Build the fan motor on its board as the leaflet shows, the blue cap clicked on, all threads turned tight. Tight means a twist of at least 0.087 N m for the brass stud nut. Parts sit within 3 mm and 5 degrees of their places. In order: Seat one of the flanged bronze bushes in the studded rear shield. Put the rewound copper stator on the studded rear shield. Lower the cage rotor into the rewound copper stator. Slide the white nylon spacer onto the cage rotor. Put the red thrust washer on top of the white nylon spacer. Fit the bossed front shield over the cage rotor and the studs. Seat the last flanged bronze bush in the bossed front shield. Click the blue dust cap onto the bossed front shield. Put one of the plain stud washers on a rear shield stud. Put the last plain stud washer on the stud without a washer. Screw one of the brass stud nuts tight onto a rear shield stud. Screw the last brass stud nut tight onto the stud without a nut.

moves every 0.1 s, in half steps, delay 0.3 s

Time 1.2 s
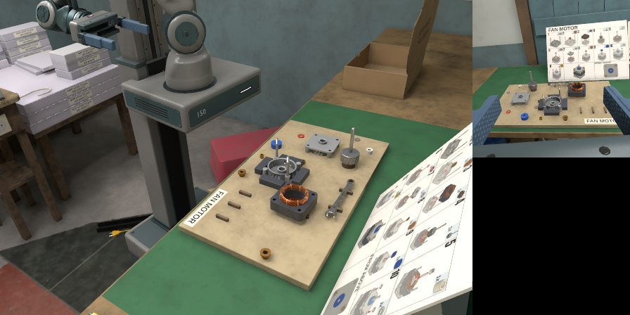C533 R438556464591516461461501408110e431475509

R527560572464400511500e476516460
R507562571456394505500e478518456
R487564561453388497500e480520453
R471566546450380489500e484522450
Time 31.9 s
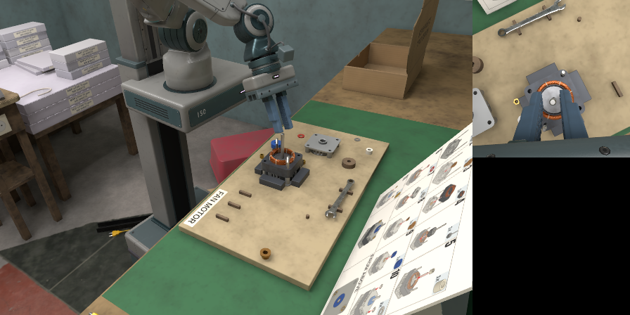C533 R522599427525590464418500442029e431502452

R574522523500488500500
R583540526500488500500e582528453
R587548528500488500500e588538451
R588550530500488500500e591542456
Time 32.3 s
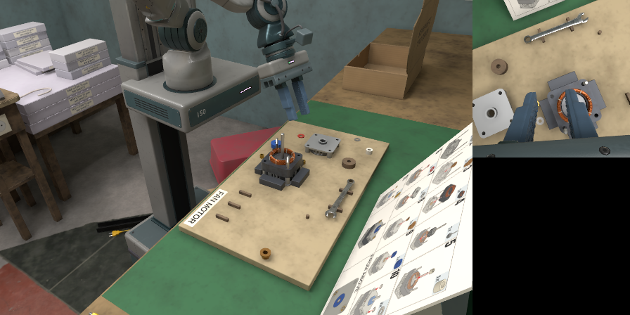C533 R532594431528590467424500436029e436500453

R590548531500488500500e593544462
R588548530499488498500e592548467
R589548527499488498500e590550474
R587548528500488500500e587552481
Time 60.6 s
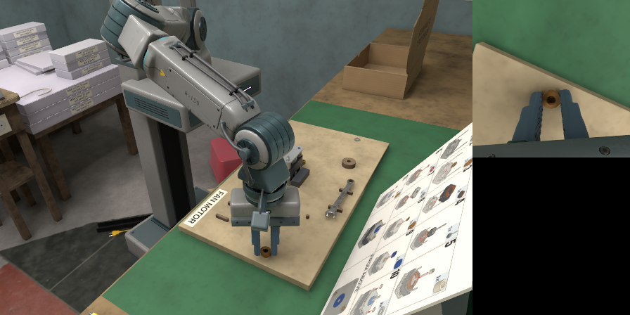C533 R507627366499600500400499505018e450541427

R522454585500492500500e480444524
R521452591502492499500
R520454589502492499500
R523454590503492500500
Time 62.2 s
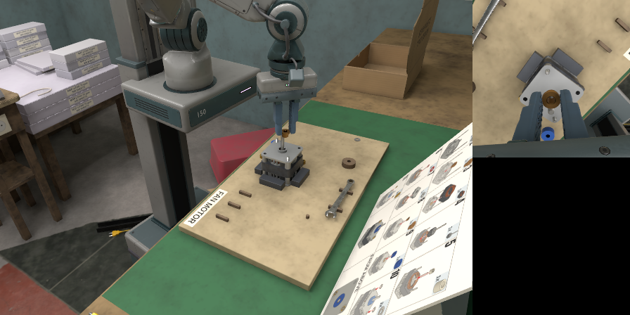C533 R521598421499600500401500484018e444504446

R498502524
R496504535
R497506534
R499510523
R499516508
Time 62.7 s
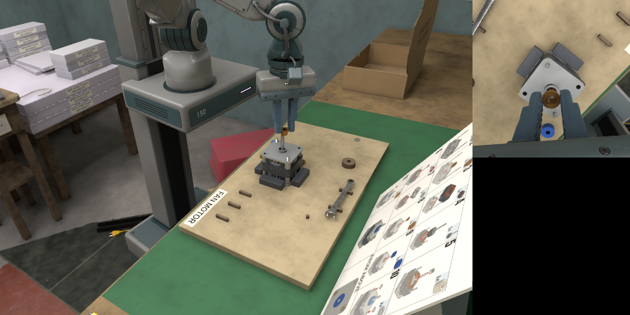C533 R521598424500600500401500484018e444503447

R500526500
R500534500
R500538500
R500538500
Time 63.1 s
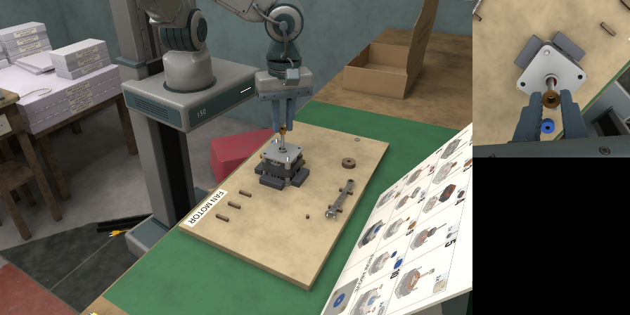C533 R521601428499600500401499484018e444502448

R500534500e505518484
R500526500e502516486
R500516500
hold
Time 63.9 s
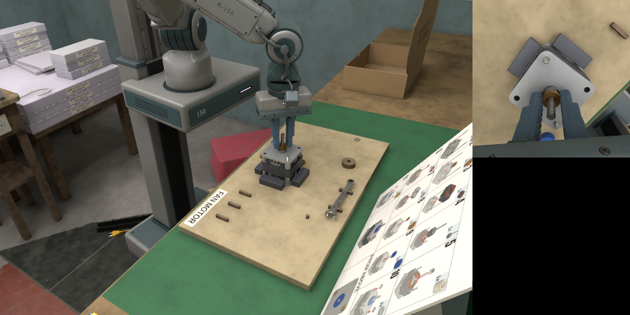C533 R521611428500600500401500484018e446507444

hold
R500492500
R502484499500502500500
R500482500
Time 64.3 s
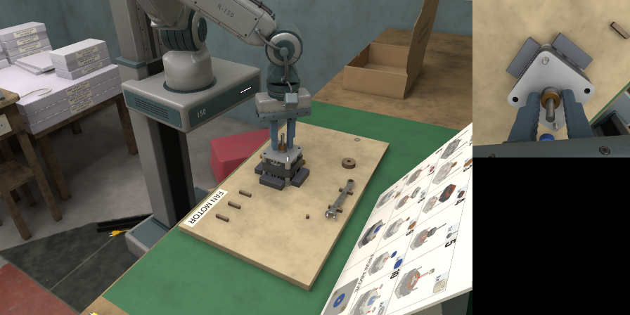C533 R520612428500600500401500484024e446508444

R500490500
R500496500
hold
R500500500500500500486
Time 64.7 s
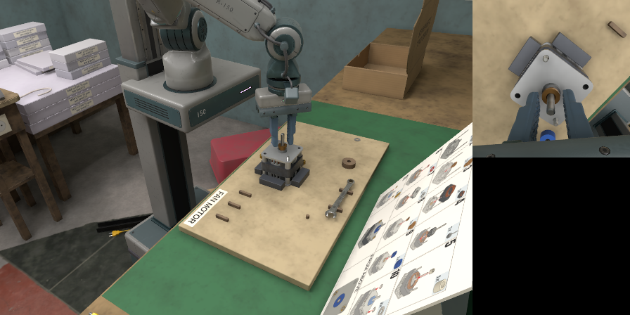C533 R520609428500600500401499485024e446506445

hold
hold
hold
R500504500
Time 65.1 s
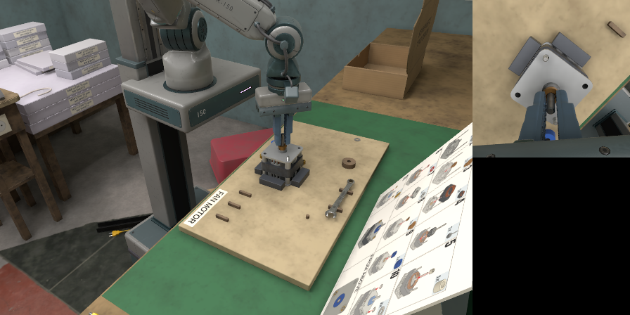C533 R520609428499600500401499485010e446506445

R500512500
R500518500
R500518500
R500526500
R500532500
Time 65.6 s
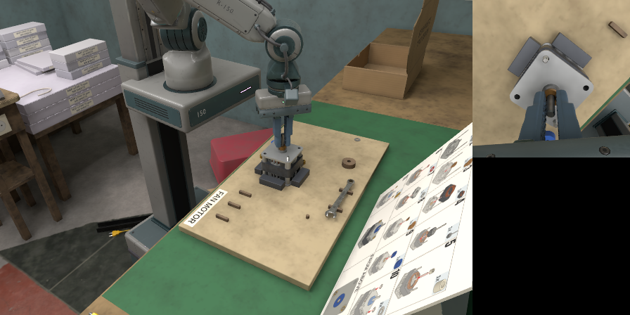C533 R521610428500600500401500485011e446507444

R500536500
hold
hold
R500512500
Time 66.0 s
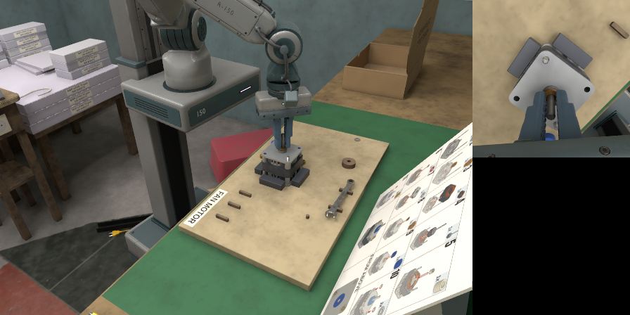C533 R521611428500600499401500485011e447507444

R500498500
R500494500
hold
R500502500
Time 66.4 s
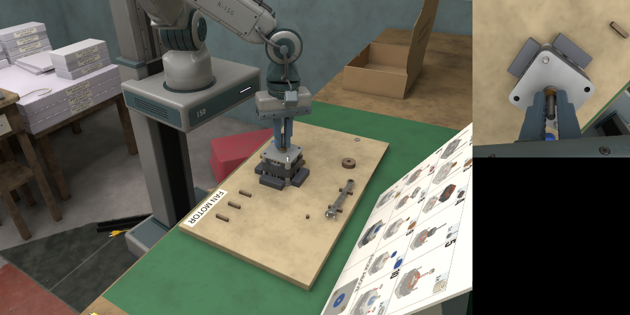C533 R521611428500600500401500485010e447507444

R500512500
R500518500
R500524500
R500532500e502520486
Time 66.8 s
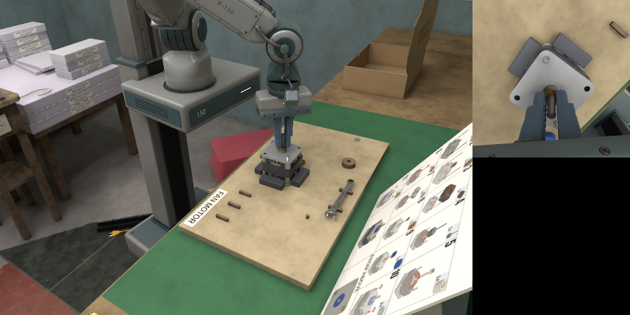C533 R521611428500600500401500485010e447507444

R498538501
R498540501
hold
hold
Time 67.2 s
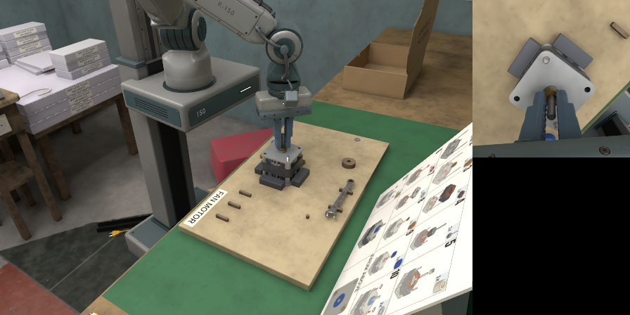C533 R521611428500600499401500485010e447507444

R499516498
R500498500
R500494500
hold
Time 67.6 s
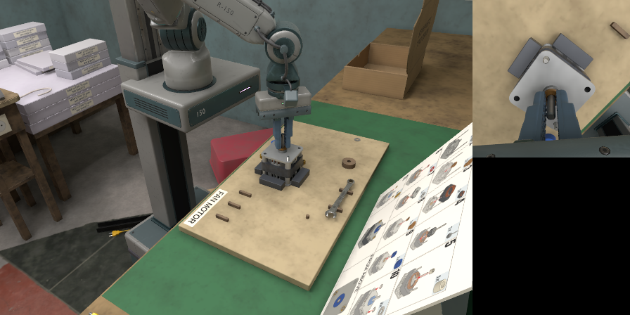C533 R521611428500600499401500485010e447507444

R500502500
R500512500
R500518500
R500524500
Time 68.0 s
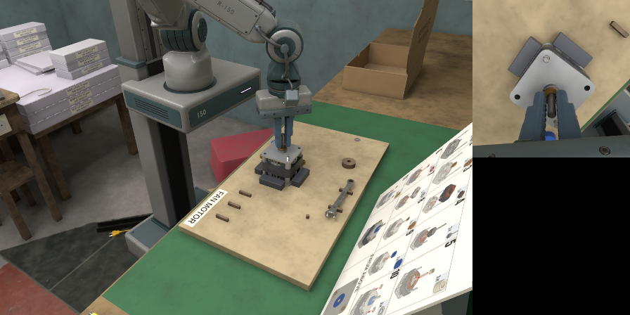C533 R521611429500600500401500485010e447507444

R500532500
R498538501
hold
R497536500
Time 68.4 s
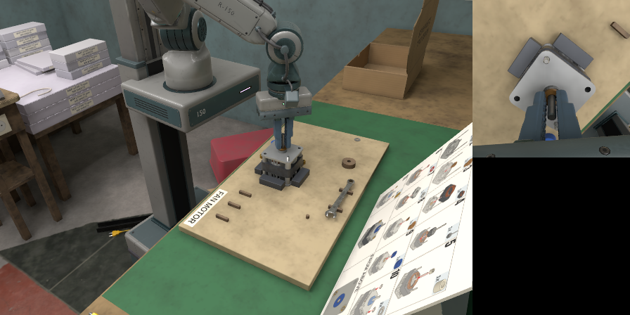C533 R521612428500600499401500485010e447507444

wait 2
R497518500
R497498500
R498484501503498500500e490498503
R500470500500496500500e489492505
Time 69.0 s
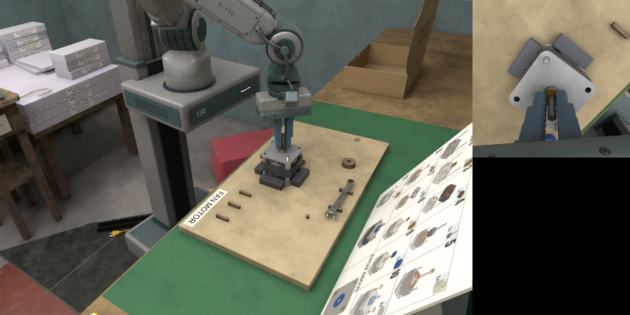C533 R521612428500600499401500485010e448507444

R501454502500492500500
R499444506500488500532
R497446517500488500500
R498460528500488500500
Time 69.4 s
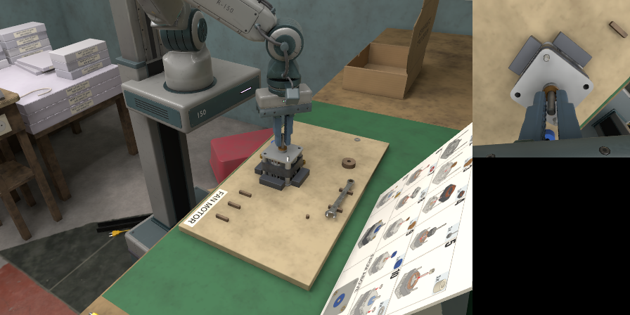C533 R521609428499600500401500484010e446506445

R500484544500488500500
R500510557500488500500
R497534571500488500500
R498550578500488500500e518500497
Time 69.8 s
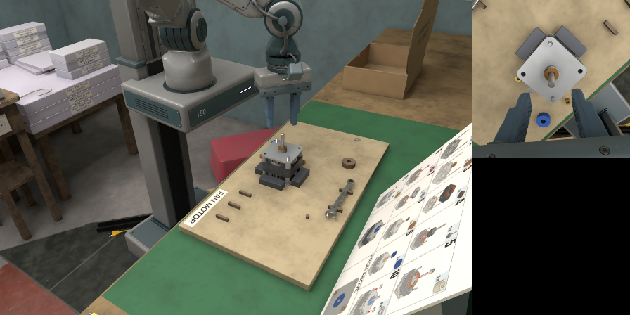C533 R521598432500600500403500475042e443501450

R498558583500488500500
R499560577502488499500
R499560560502488499500
R498558538500490500500
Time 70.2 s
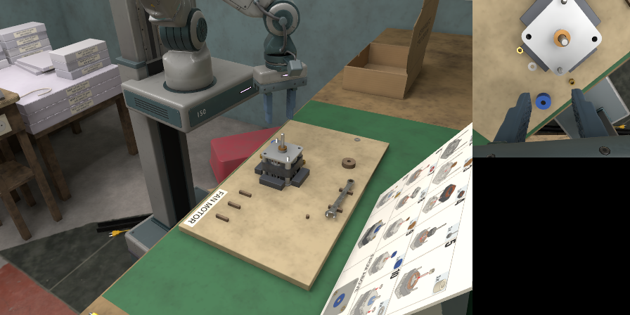C533 R520603446500600500406499467042e445499451

R500548520500492500500
R501534509500494500500
R500518503500496500500
hold
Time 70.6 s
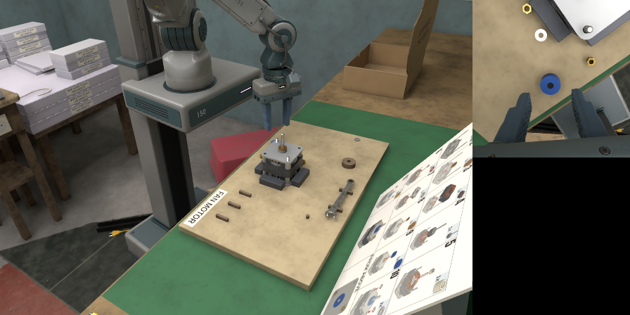C533 R520616458500600500409500459042e453501448

hold
hold
R499510498
R499522498
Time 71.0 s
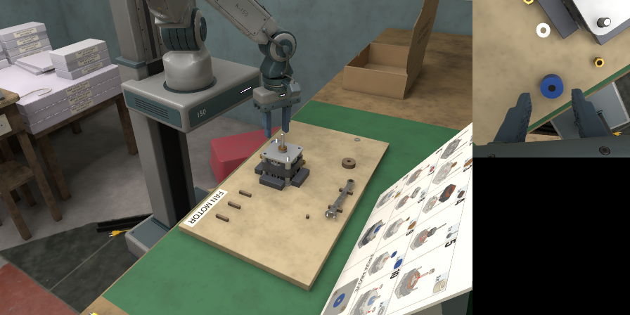C533 R520621460500600500410500457042e456503446

R500530500501500502500e512524479
R502532499
R499530498
R500524500
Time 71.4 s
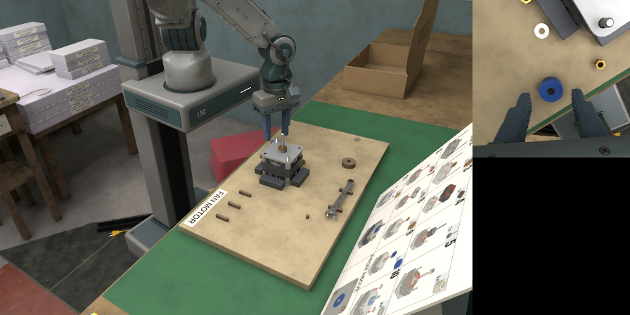C533 R520624459500600500410500457042e457504445

R500514500
hold
hold
hold
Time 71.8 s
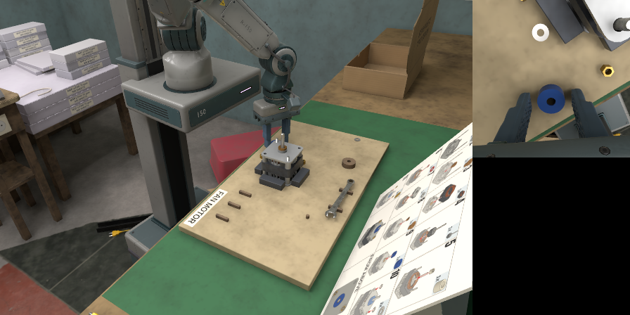C533 R520629459499600500410499457042e460509442

R500500500500500500475
hold
hold
hold
hold
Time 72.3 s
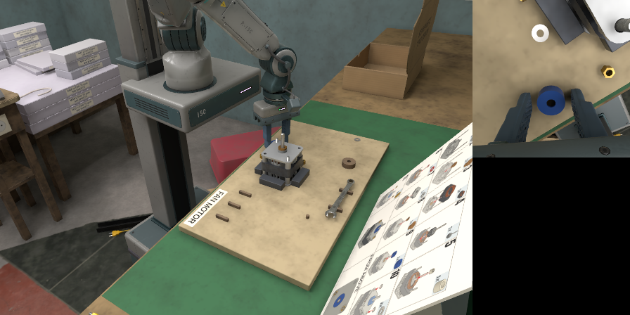C533 R520630459499600500410499457028e460509441

hold
R500488500
R500472497500502500500
R500454493500504500500
R500440483500506500500
R503432466500506500500e456474525
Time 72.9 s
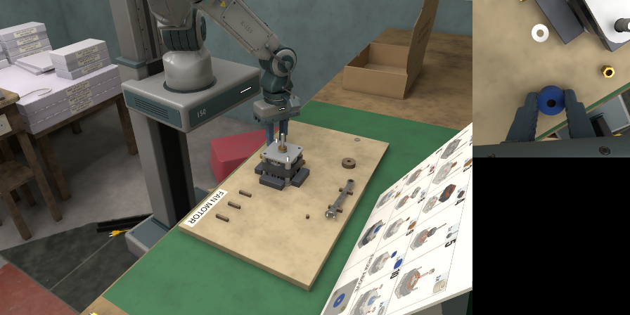C533 R520629459499600500410499457027e460509442

R504430448500506500500e451484518
R504434430500506500500
R504440420500508500500
R506448424500508500500
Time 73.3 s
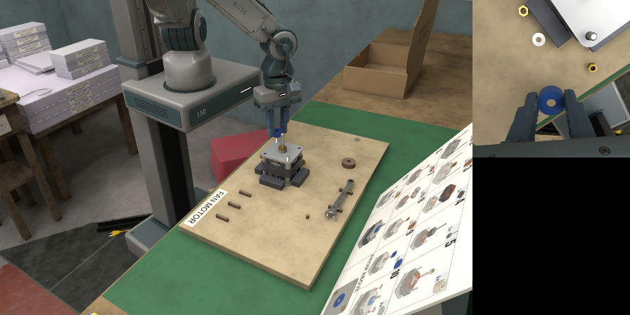C533 R520617455499600500408499460027e453502447

R503458433500506500500
R504468450500504500500
R502478469500504500500
R501490484
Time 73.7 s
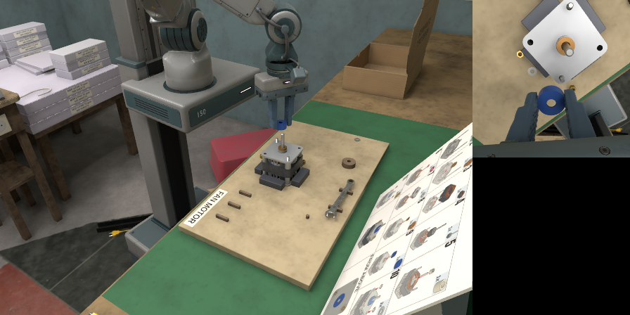C533 R521604440499600500406500465027e445501449

hold
hold
hold
R499504491
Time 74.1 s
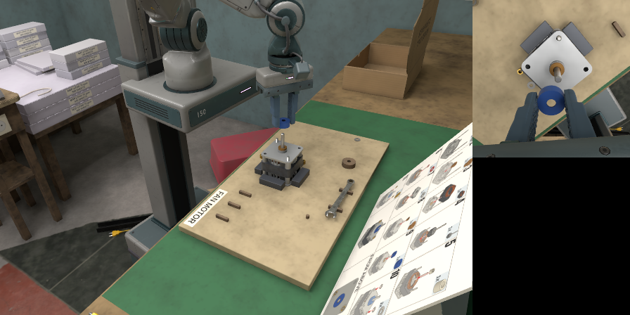C533 R522599433500600501406500467027e444502449

R498510480
R496518478
R497524482
R499522491
R499518496
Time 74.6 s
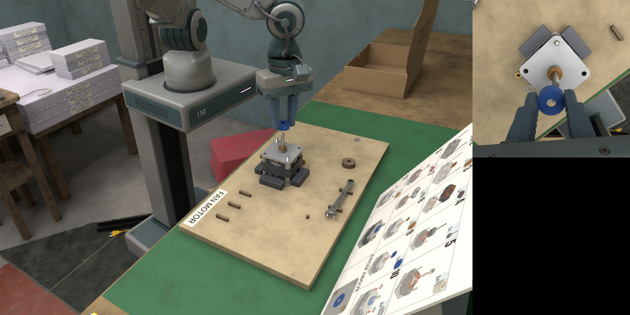C533 R521600431499600501406500467027e444503448

R500520500
R498524501
R500524500e503514488
R500524500e503516488
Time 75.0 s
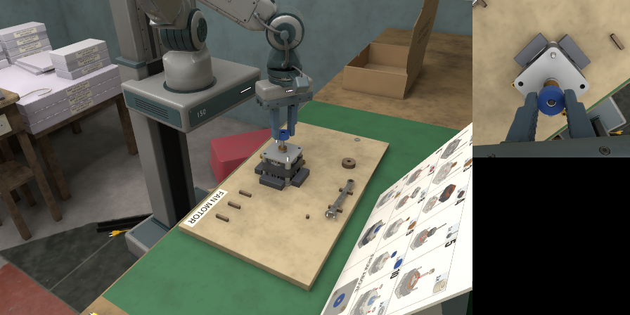C533 R521604428499600501406500467027e445505446

R500522500e505512489
R500520500e504510492
R501516502
R500516500
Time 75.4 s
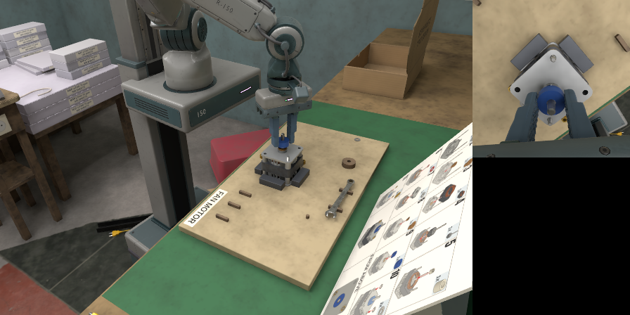C533 R521610428499600501406500467027e445508443

R500514500
R500516500
R500520500
R500524500
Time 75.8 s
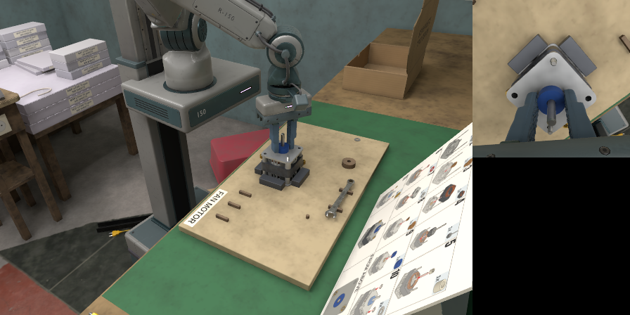C533 R521613428499600501406500467027e446509442

hold
hold
hold
R500510500
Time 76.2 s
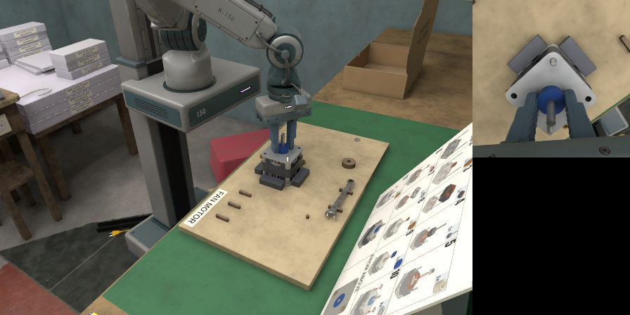C533 R521613428499600500406499467027e447510442

R500502500
R500496500
R500494500
hold
hold
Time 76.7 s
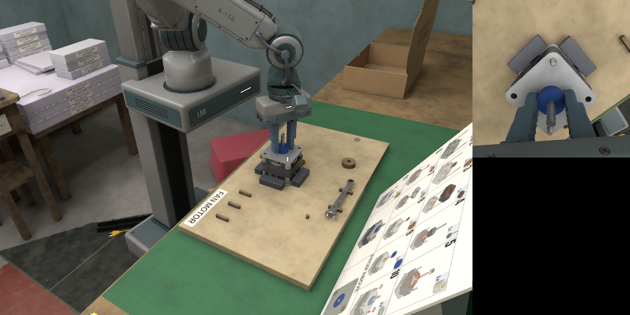C533 R521613428499600500406499467027e446509442

hold
R500502500
R500504500500500500510
R500504500500500500507
hold
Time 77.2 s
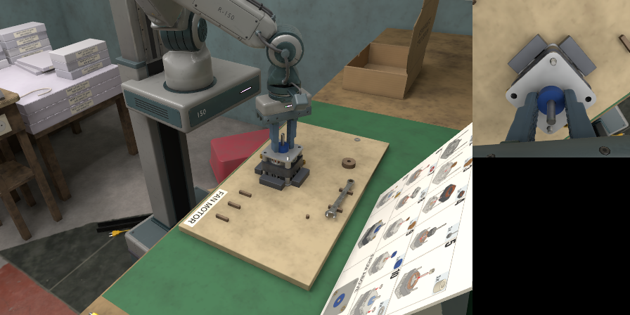C533 R521613428499600501406500467027e446509443

hold
hold
hold
R500486500
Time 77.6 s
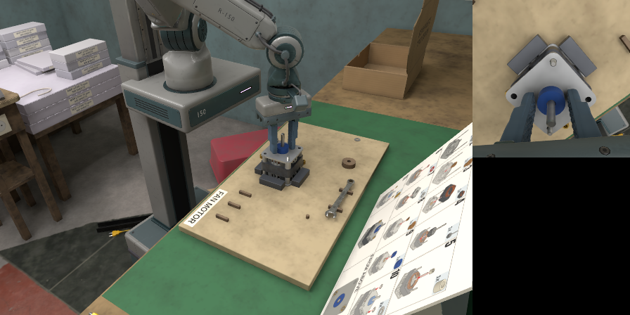C533 R521613428499600501406500467034e446509442

R500470500
R501450502498496501500
R505438504500494500496e490478520
R517438510500490500500e496482515
R529452519500486500500
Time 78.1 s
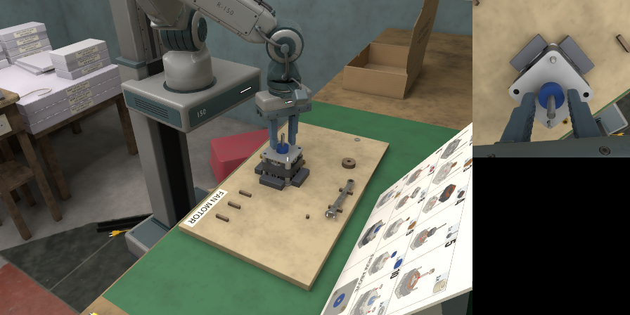C533 R521609428499600501406500467034e446508443

R544478530500484500500
R558502539500486500500
R570524545501486502500
R579538551500484500500
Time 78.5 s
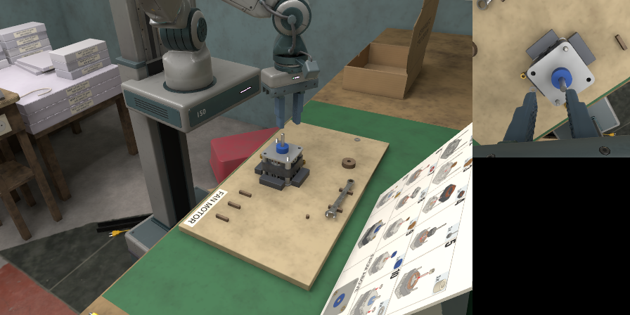C533 R525598431499600500409500459030e445504447

R583544553500484500500e581532476
R582544554500486500500e584538479
R580544553500486500500
R582544554500484497500
